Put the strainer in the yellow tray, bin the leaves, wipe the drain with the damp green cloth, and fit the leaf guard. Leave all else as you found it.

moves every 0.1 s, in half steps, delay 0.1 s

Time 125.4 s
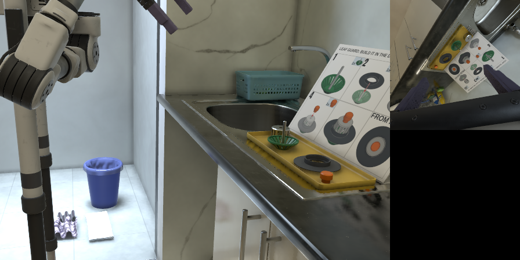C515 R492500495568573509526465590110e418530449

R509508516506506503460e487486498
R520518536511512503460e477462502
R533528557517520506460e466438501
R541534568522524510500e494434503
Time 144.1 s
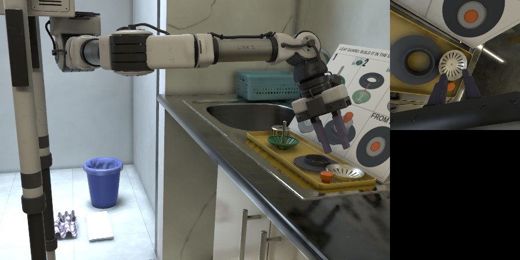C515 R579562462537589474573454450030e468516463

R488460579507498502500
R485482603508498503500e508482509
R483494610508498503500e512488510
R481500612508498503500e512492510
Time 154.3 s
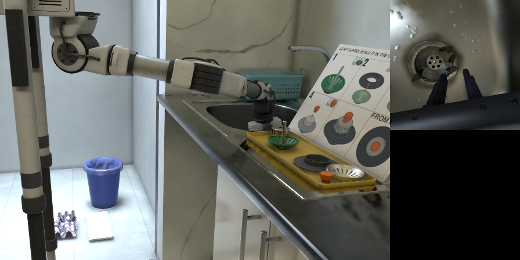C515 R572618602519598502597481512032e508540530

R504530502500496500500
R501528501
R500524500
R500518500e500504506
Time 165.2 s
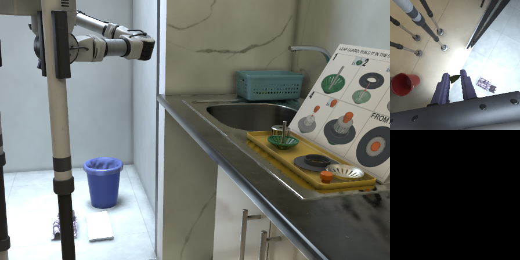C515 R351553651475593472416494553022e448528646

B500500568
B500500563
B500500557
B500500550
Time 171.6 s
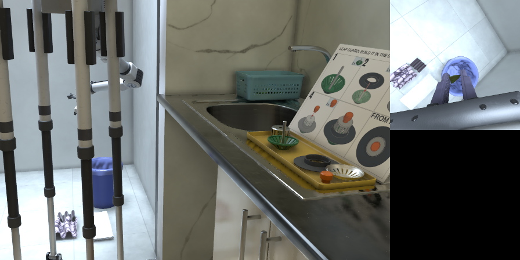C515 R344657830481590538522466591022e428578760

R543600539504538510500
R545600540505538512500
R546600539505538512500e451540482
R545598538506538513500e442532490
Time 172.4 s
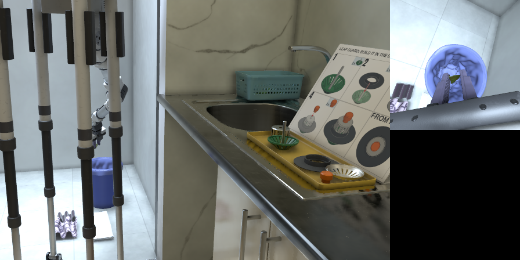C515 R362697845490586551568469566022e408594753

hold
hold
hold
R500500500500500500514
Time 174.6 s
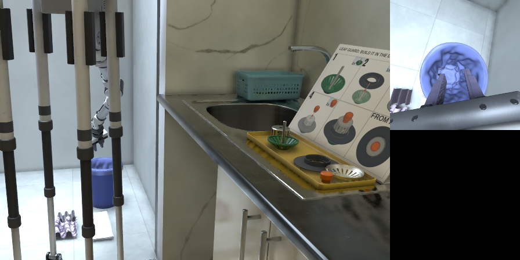C515 R364700846491585552572470562036e405589759

Re497484514
hold
hold
B499500500
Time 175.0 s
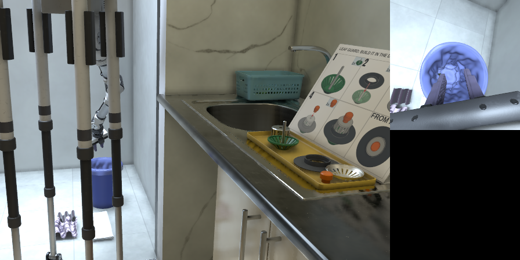C515 R364700846491585552572470562036e404586762

B494498497
B486496493
B477493488
B468490484
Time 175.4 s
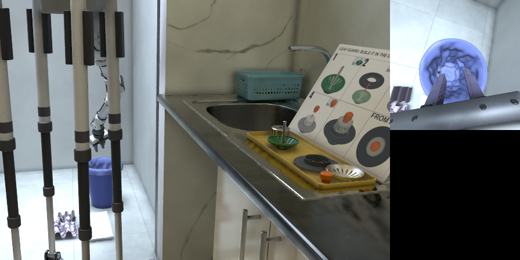C515 R367701843491585552573470561036e405586760

B460488479
B452486475
B445484472
B439482470
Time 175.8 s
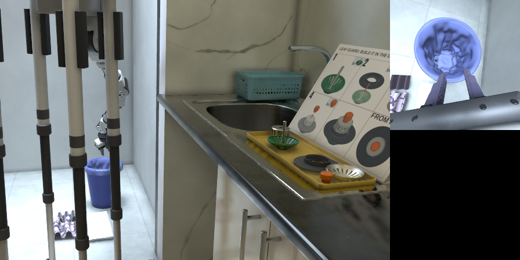C515 R381701825495585553577470556036e414586742

B435481467
B432480465
B431480464
B430480464
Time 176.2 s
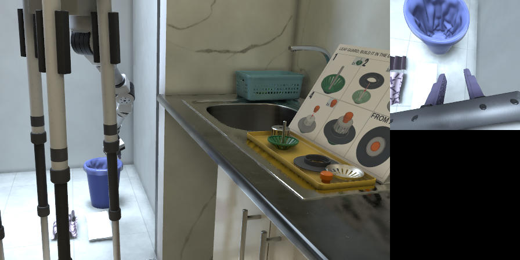C515 R401700796500585553582470549036e425586711

B431481465
B432481466
B436482467
B440482469
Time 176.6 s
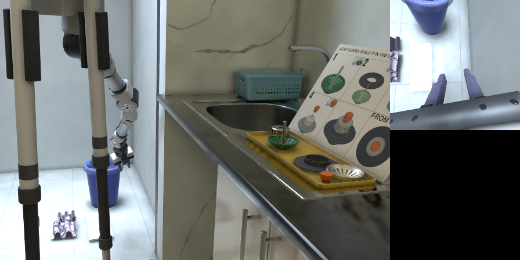C515 R418700763505585553586470540036e434586676

B446484472
B453486476
B461488480
B469490484
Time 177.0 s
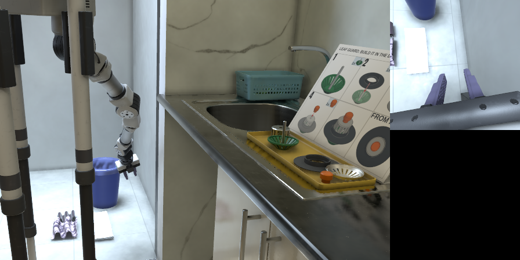C515 R430700737509585552589470534036e438586647

B478493488
B487496493
hold
hold
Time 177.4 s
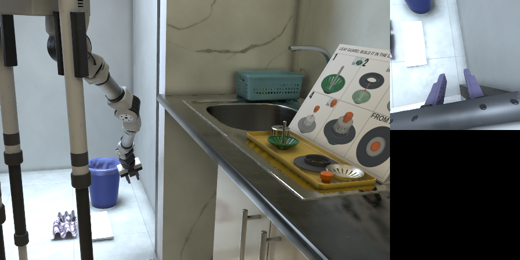C515 R433700727511585552590470531036e440586635

hold
hold
hold
R483486505497500500500
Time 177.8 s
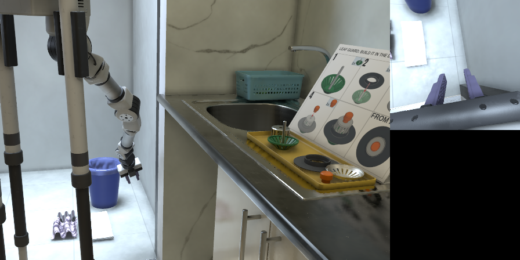C515 R433700727511585552590470531036e440586635

R461470511494500500500
R437450517492500500500
R425436519490500501500
R418428520489500502500e504458537
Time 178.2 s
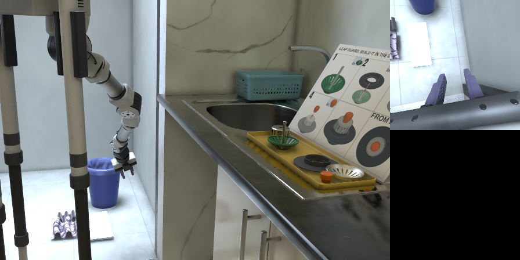C515 R424693730511587548590471532036e441583637

R420422516487500501500e501454540
R425416509487498501500e504452534
R431410501487498501500e511452527
R442404490487500501500e520452519
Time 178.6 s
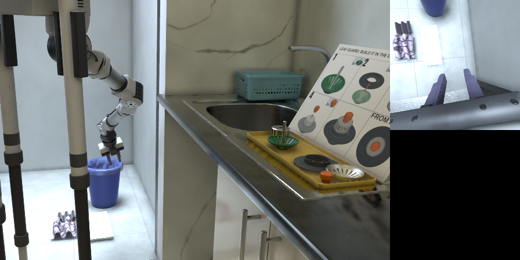C515 R408676733509591541590475535036e442574644

R454400477487500504500e532448514
R475396466489500502500e547446501
R491398454489500502500e557446491
R507402442491500502500e566450478
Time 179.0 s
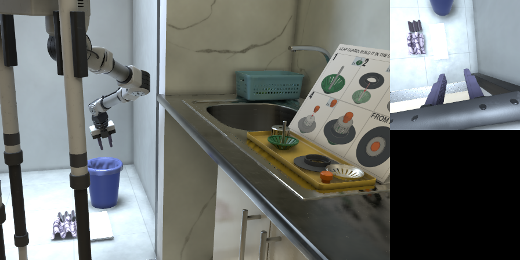C515 R399655727508594533590479538036e448564647

R521406437493498504500e572450467
R533414432494498503500e573452458
R542420430494500503500e573452450
R547424427494500503500e572450443
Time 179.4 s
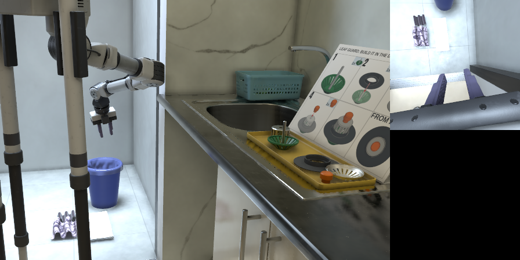C515 R404636714506595529590482540036e463553641

R552426426496500504500e570448437
R554428426
R554430426497500503500
R554428426497500503500
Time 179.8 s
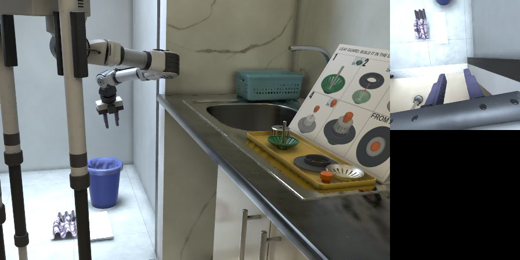C515 R414621698504596527590485540036e477543628

R554428426497500503500
R554428426496500504500e545442410
R554428426
R554428426497500503500
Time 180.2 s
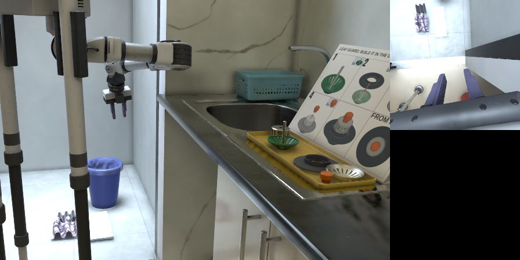C515 R425606683502597525590487541036e488533610

R553428427497500503500
R553428427497498503500
R556428428497498503500
R559430428497500503500
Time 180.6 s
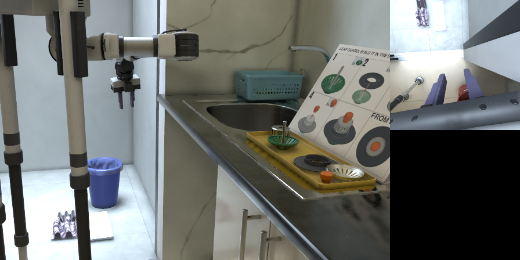C515 R435591667500597524590489543036e493522588

R563434429496500501500e493458376
R570440428e480462377
R577446430497500500489e472468377
R584452435496500498500
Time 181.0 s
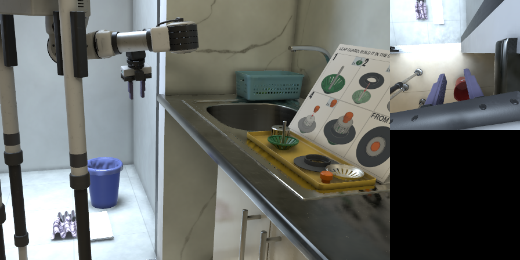C515 R449577652500598522589490544036e491514563

R591460439494500497500
R598470441496500496500
R602478443495500494500e465498423
R603486447495500491500e467492440
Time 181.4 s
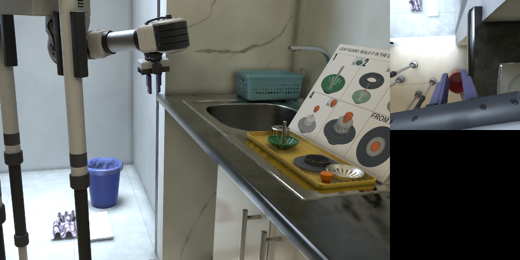C515 R467570639502598519589490544025e484511541

R607492451495500491500e472494455
R610496454495502491500e478500464
R611498456495502491500e483502472
R611500456493500490500e487500480
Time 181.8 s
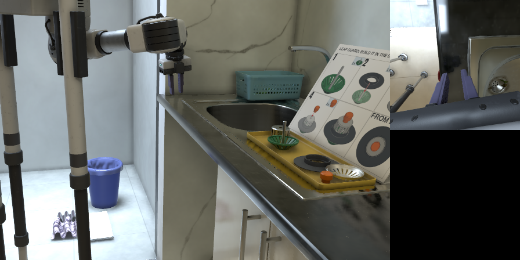C515 R489568629507599515589486544025e478511530

R611500456493500490500e490500483
R611500456495500488500e492502488
R611502456496500490500e496506493
R611508459496500490500e501504501
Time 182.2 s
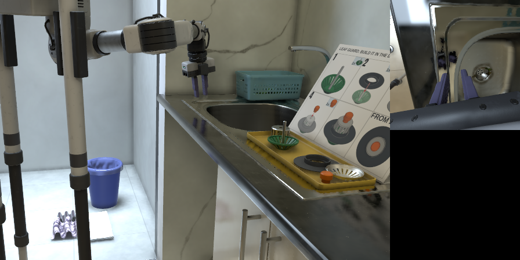C515 R512568620514598512587482545025e476511527

R611516461496500490500
R608528467496500490500
R605538470498500491500e515524516
R602552475499500493500e519528524
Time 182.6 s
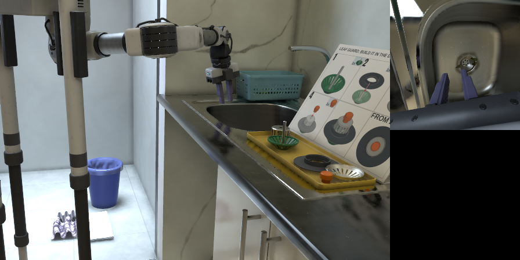C515 R535572612520598509586478546025e477514528

R596562480500500494500
R587576489500498494500
R580584492
R572590499503500494500e522556539
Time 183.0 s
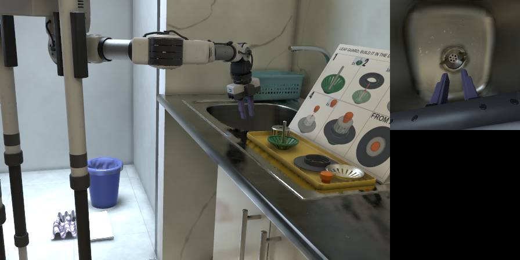C515 R554585607522597509585476546025e481522533

R566596505504500496500e518556540
R559596506504498496500e518554543
R556594506504498499500e517554549
R545572505
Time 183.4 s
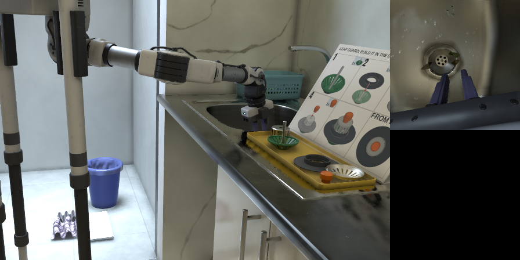C515 R568605607524596512585474546025e485533541

R532552506503500497500
R515526505
R506510503
hold
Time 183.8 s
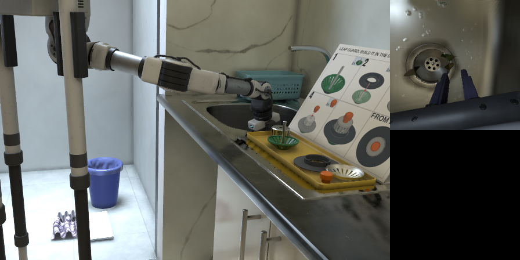C515 R573614608524596513584472546025e487540548

hold
hold
R500500503
R501500504
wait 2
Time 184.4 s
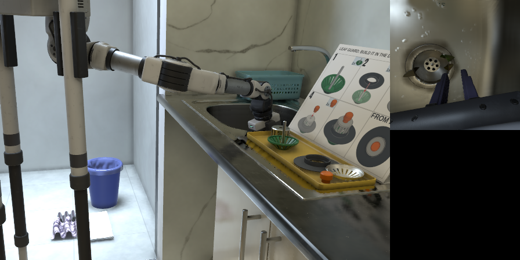C515 R574614608524596513584472546025e487541548

hold
R500520503500498500500
R500540506
R501550507500498500500
R503542506500498500500
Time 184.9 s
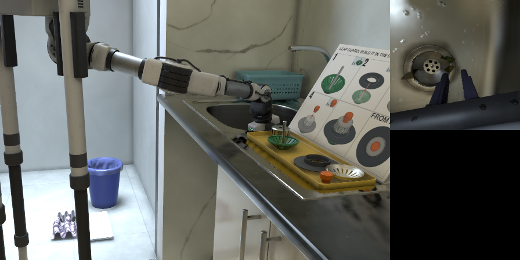C515 R573618608524596514584472547025e487543549

R501536501
R500528500
R500520500
R499512501
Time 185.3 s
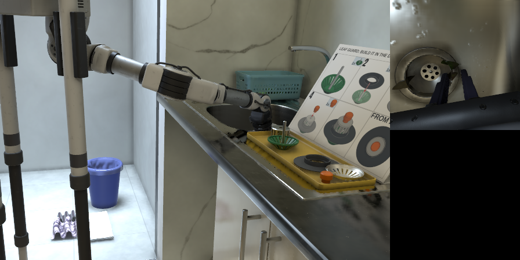C515 R574626609524596514584472547025e487547552

R499506499
hold
R494504497
R494504497500500500496
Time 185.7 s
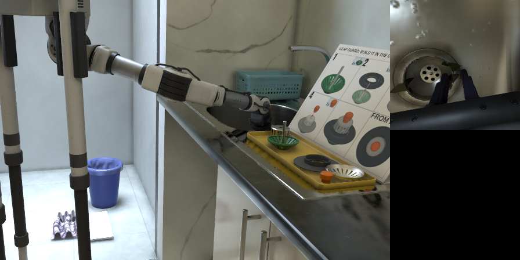C515 R574627609524596514584472547025e487548552

R494504497
hold
hold
hold
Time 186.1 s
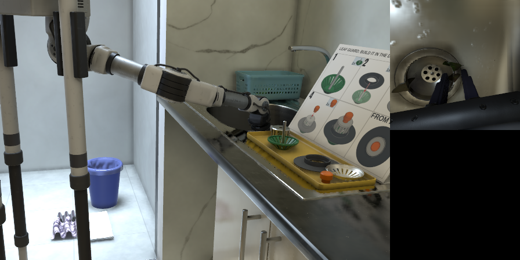C515 R573627609525596514583471547026e486548551

R497504497499500501496
hold
R499506499499498501496
Re505492506
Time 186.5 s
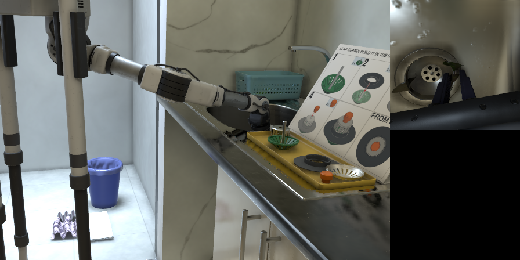C515 R573627609525596515583471547019e486548551

R499506499499500501496
R499506499
R497508500500500503496
R497506500
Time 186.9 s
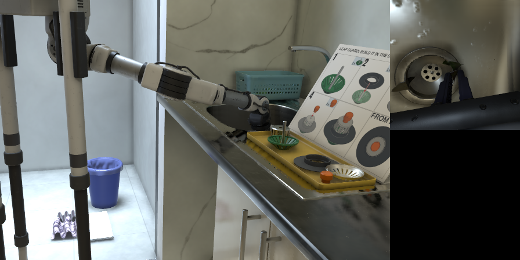C515 R573626609525596514583471547013e487547551

R497506500499500501500
hold
hold
hold
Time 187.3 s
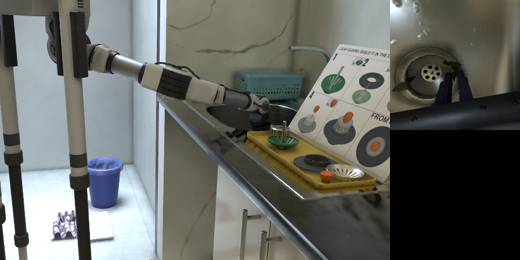C515 R573626609525596514583471547013e487547551

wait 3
R493486498
R486466497
R485448495
R480442496
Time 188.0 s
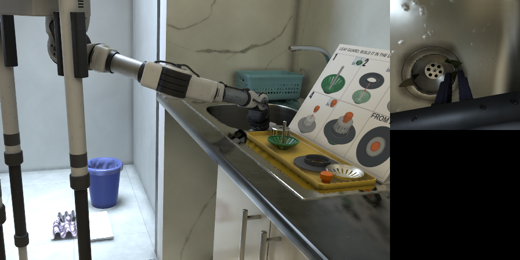C515 R572622608525596514583472548013e486545549

R472430496499502501500
R461416492497502503500e491450460
R452404492497502503500e487440455
R449398492496502501500e486436458
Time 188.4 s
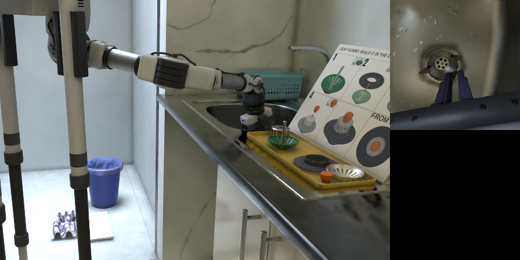C515 R565606607524596512584473547013e485538541

R445398493496502501500
R441400494497502503500
R432404500498502504500e482436471
R423414508497502506500
